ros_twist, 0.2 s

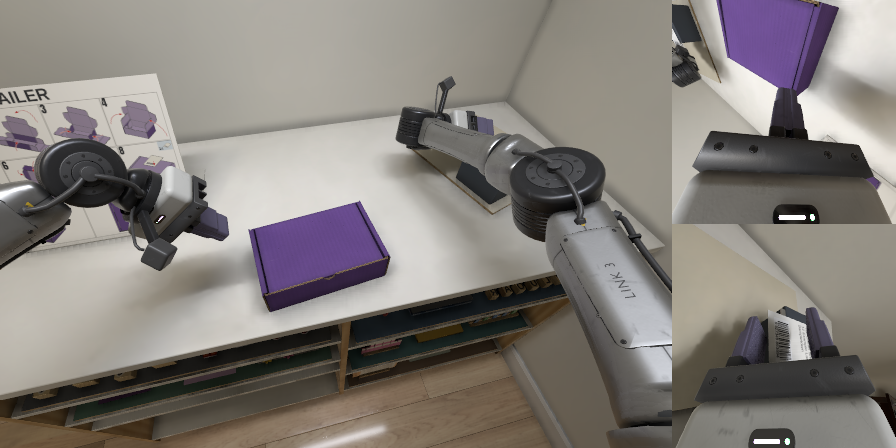R 644 -601 103, -21 -95 -24, -61 -7 79, 51. L 564 7 164, -8 -61 -79, 11 78 -62, 0. Base. Head -25 51. Camera 229 -33 525, 57 -27 -78, -43 -90 0

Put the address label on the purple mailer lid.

right_twist: {linear: {x: 0.000, y: 0.000, z: 0.000}, angular: {x: 0.00, y: 0.00, z: 0.00}}
right_gripper: {position: 0.045}
left_twist: {linear: {x: 0.000, y: 0.000, z: 0.000}, angular: {x: 0.00, y: 0.00, z: 0.00}}
left_gripper: {position: 0.000}
cmd_vel: {linear: {x: 0.000, y: 0.000}, angular: {z: 0.00}}
head: {pan: 0.00, tilt: 0.00}
